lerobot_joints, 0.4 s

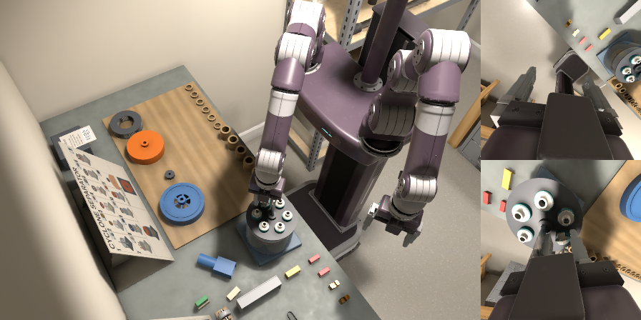R joints -42 37 34 69 0 40 0, 400 120 186, 0 0 -100, 66 -75 0, 36. L joints 52 1 21 123 0 35 -20, 234 412 320, 0 1 -100, 53 -85 0, 94. Torso joints 848. Base. Camera 805 601 1313, -31 -47 -82, -85 53 1
{"right_j1.pos": -42.1, "right_j2.pos": 37.5, "right_j3.pos": 33.5, "right_j4.pos": 69.2, "right_j5.pos": 0.3, "right_j6.pos": 39.7, "right_j7.pos": 0.4, "right_grip.pos": 39, "left_j1.pos": 52.0, "left_j2.pos": 0.5, "left_j3.pos": 21.3, "left_j4.pos": 122.5, "left_j5.pos": -0.1, "left_j6.pos": 35.2, "left_j7.pos": -19.9, "left_grip.pos": 100, "t1.pos": 847.7, "forward.pos": 0.0, "left.pos": 0.0, "turn_left.pos": 0.0}

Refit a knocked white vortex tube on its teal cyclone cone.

{"right_j1.pos": -42.2, "right_j2.pos": 38.4, "right_j3.pos": 33.8, "right_j4.pos": 68.8, "right_j5.pos": 0.3, "right_j6.pos": 38.6, "right_j7.pos": 0.4, "right_grip.pos": 39, "left_j1.pos": 51.9, "left_j2.pos": 0.5, "left_j3.pos": 21.3, "left_j4.pos": 122.5, "left_j5.pos": -0.1, "left_j6.pos": 35.2, "left_j7.pos": -19.9, "left_grip.pos": 100, "t1.pos": 847.7, "forward.pos": 0.0, "left.pos": -0.2, "turn_left.pos": 0.0}
